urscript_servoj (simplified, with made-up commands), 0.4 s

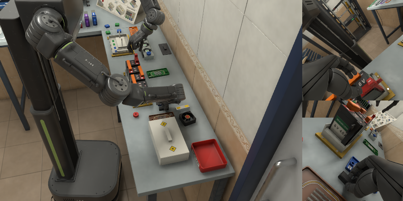R joints 53 23 -79 56 104 -62 -90, 504 -89 916, 0 0 -100, -29 96 0, 9, tips 13 30 103, 18 52 105, 3 50 104, -8 34 53, -18 33 47. L joints 93 43 -120 107 122 -73 -114, 354 165 1071, 0 0 -100, 96 26 0, 27, tips 13 -20 105, 20 -60 106, 5 -60 106, -8 -34 52, -18 -34 47. Torso joints 928. Base. Camera 452 -1049 1886, -1 72 -69, 100 2 1
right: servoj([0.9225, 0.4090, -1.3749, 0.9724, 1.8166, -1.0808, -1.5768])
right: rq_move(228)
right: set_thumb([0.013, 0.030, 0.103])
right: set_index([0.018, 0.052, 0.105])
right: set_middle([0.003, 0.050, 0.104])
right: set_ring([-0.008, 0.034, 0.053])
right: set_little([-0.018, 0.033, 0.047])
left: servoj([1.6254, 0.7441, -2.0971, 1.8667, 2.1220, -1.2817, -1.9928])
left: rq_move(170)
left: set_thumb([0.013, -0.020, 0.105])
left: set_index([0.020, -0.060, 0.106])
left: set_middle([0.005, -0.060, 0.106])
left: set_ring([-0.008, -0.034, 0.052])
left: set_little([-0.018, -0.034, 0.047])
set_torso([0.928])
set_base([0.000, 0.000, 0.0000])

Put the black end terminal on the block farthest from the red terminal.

right: servoj([1.0033, 0.5724, -1.3829, 1.3211, 1.7669, -1.0451, -1.2476])
right: rq_move(255)
right: set_thumb([0.014, 0.046, 0.097])
right: set_index([0.018, 0.043, 0.102])
right: set_middle([0.004, 0.043, 0.102])
right: set_ring([-0.008, 0.034, 0.050])
right: set_little([-0.017, 0.034, 0.045])
left: servoj([1.7993, 0.7213, -2.1330, 1.9311, 2.2568, -1.3050, -1.9568])
left: rq_move(3)
left: set_thumb([0.012, 0.009, 0.104])
left: set_index([0.020, -0.087, 0.106])
left: set_middle([0.005, -0.088, 0.106])
left: set_ring([-0.008, -0.034, 0.055])
left: set_little([-0.017, -0.033, 0.049])
set_base([0.000, 0.000, 0.0002])
